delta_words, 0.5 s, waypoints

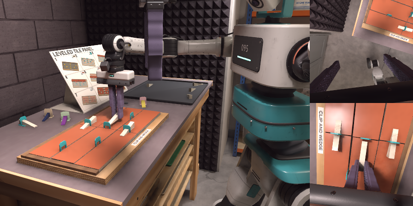R -141 321 858, 0 100 0, -93 0 37, 14. L -6 85 501, 0 100 0, -8 0 100, 128. Base. Camera 1277, 0 31 95, 100 1 0

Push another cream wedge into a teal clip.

R down 6 tipaway 0 close 14 L right 0 B500500500
